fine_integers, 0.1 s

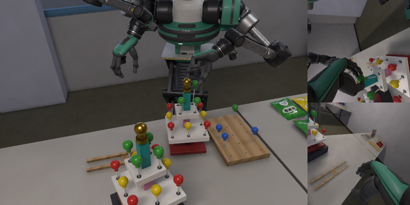R 507 -188 323, 6 6 -100, 70 -71 0, 45, tips 15 17 125, 23 77 125, 7 77 125, -10 41 66, -22 39 59. L 469 73 274, 74 -22 -63, 36 93 10, 18, tips 15 -29 124, 24 -63 125, 6 -61 126, -10 -43 56, -22 -42 51. Base. Camera 1322 111 754, -80 -20 -56, -21 98 -6
50662,-18846,32296,-28763,-11758,-1265,4518,1487,1686,12450,2332,7684,12540,672,7725,12499,-1013,4062,6557,-2170,3932,5937,46875,7263,27405,4613,22077,-872,1821,1523,-2852,12443,2385,-6273,12516,627,-6072,12555,-987,-4295,5619,-2171,-4154,5107,0,0,0

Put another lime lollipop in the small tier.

50649,-18839,32301,-28760,-11757,-1263,4503,1476,1665,12450,2364,7641,12560,669,7731,12495,-1019,4054,6544,-2124,3928,5912,47194,7177,27312,4671,22614,-1030,285,1546,-3928,12157,2274,-5771,12413,602,-5582,12442,-998,-4320,5608,-2105,-4066,5174,2,-6,2
